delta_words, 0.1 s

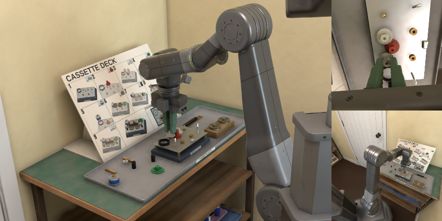R -11 654 1349, 0 100 0, 80 0 -60, 12. Base. Camera 1531, -2 40 92, 100 4 0

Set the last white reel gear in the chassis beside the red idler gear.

R down 8 close 4 B500500500
